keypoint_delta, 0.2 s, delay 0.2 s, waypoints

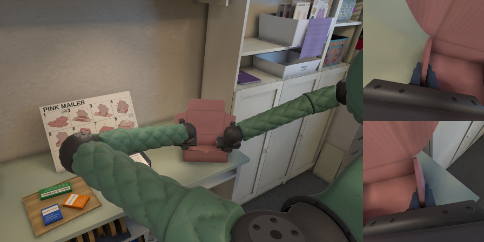R 253 754 1083, 0 78 63, 100 0 0, 9. L 46 744 1078, 0 78 63, 100 -1 1, 13. Base. Camera 782, 2 49 87, 100 -4 0

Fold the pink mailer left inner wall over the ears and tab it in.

R501508500504500501495500501 L501518502489500500509499500 B500500500
